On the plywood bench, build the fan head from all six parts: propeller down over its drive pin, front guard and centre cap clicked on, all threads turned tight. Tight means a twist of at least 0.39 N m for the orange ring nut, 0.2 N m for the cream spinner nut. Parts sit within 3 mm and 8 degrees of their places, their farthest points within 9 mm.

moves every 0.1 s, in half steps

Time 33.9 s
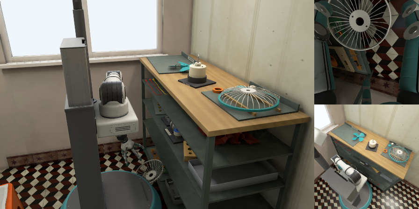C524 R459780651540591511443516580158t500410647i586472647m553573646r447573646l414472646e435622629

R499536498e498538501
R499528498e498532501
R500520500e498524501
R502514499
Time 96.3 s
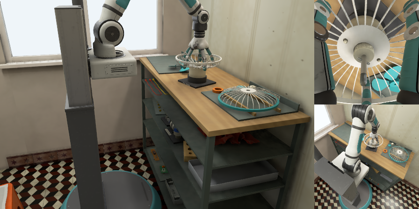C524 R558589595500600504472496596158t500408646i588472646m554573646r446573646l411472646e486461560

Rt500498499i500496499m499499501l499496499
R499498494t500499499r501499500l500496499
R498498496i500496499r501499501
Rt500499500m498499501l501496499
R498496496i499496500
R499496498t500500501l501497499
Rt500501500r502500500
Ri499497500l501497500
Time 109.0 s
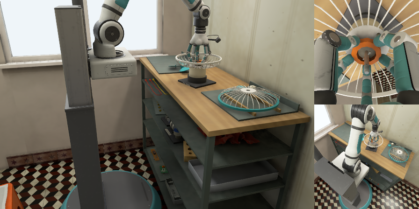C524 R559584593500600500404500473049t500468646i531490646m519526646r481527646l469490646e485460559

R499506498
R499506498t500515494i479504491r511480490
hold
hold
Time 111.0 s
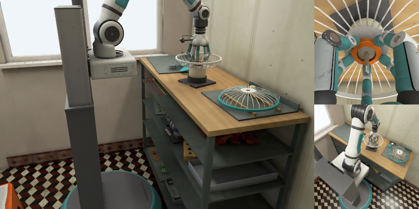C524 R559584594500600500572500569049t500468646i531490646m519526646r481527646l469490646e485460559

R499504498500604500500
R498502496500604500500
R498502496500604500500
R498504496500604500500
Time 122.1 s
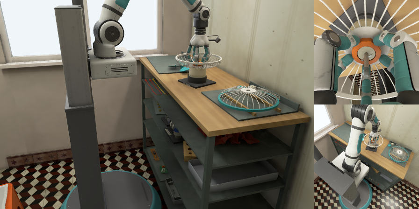C524 R559585593500600500417500444052t500466647i531489647m519528646r479528647l467489647e485461559

R499496498500494500500t500500499m501500499l500500499
R499496498500490500500t500499500i501500500m501501500r500501500l499500500
R497498499500478500500t500497500i503499500m503503500r498503500l497499500
R497498497502462499500r498503499
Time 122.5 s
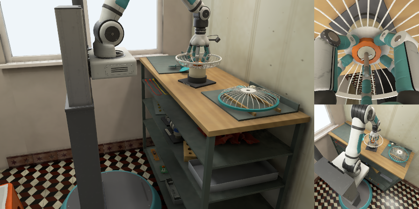C524 R559584594499600500422499437055t500465647i533489647m520530646r479529647l465488647e485461559

R498498496502438499500t500497500i503499500m501501500r499502500l499500500
R499498498500416500500
R499498498500402500500m500499500
R499498498500398500500
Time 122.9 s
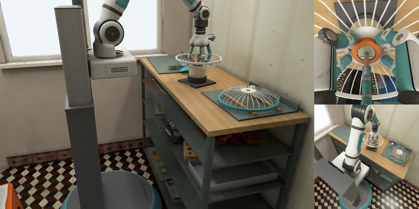C524 R559585594500600500470500405060t500462647i536488647m522531646r478531647l464488647e485461559

R498498496500400500500
R498498496500400500500
R498498496502398499500
R499498498502398499500
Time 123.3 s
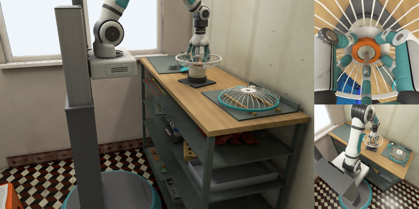C524 R559584593500600500543500410060t500462647i536488647m522530646r478531647l464488647e485460559

R499498498500398500500
R499498498500398500500
R499498498500398500500
R498498496500400500500
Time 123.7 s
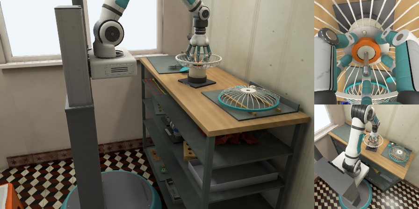C524 R559584594500600500594500465060t500462647i536488647m522530646r478531647l464488647e485460559

R498498496500400500500
R498498496500398500500
R499498498500398500500
R499498498500400500500
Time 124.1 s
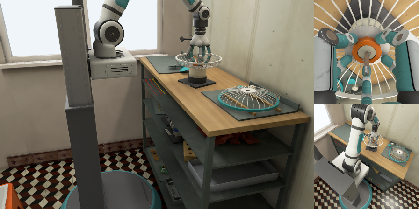C524 R559584593500600500592500539060t500462647i536488647m522530646r478531647l464488647e485460559

R499498498500414500500
R497498497500438500500
R497500497500462500500
R499500498500480500500
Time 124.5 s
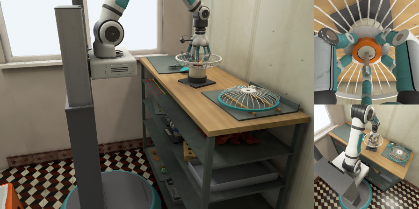C524 R559585593500600500563500578060t500462647i536488647m522530646r478531647l464488647e485460559

R499500498
hold
R498500496500500500500
hold
hold
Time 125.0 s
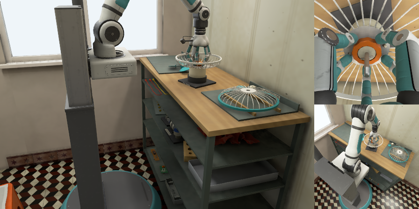C524 R559585593500600500560500580060t500462647i536488647m522530646r478531647l464488647e485461559

hold
Rt500502500i497501500m499499501r502498500l503501500
R499498498500502500500t500505500i495502500m498497501r503495500l506502500
R499498498500506500500t500505500i495502500m497496500
R499498498500516500500t500505500i499500500m497495500r503495500l506502500
R498498496502536499500t500500499m496495500r501499500l501500500
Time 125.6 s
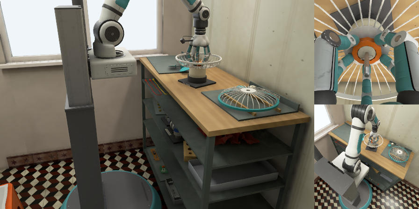C524 R559585594500600500565500576052t500466647i534489648m520528647r480528647l468490648e485461559

R498498496502556499500t500506498i490503496m495494497r505493497l509503496
R497498499500574500500t500515494i477508490m488484491r512483491l521507490
R497498499500584500500t500523490i468511483m481475483r518474483l531510483
R499498498500590500500t500524488i467511481m481473481r519472481l533510480
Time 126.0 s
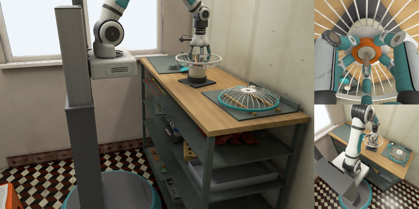C524 R559585594500600500594500535049t500468646i531490647m519526647r481526647l469490647e485461559

R499498498500590500500i468510482
R499498498500590500500l532510481
R499498498502590499500m482474482
R499498498501592497500
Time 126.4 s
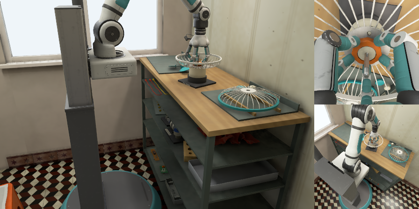C524 R559585593499600500595501468048t500468646i531490646m518526646r481526646l470490647e485461559

R499496498499592498500
R499496498500590500500
R499498498500588500500
R499498498500574500500
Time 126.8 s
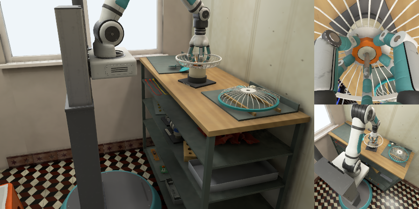C524 R559585593499600500555500416048t500468646i531489646m520525646r483527646l470492646e485461559

R501496497499558498500i468512482m479475482r515471482l532508482
R502496499499540498500t500522489i468514482m476476482r512469482l532504482
R499498498500492500500i469517482m473478482r510468483l531501483
Ri469518481m471479482r509468483l531499483
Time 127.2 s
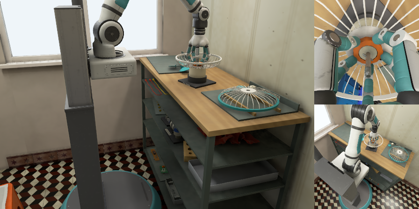C524 R558585593499600500537500407048t500468646i532487647m524524646r486528646l472494646e485461559

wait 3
Rt500517492i474512487m479482487r512478488l524504488
R499496498t500506498i491505497m492494497r503491497l509501497
Rt500499500i500500501m500500501r499500500l500499500
Ri501500500m500501500l500499500
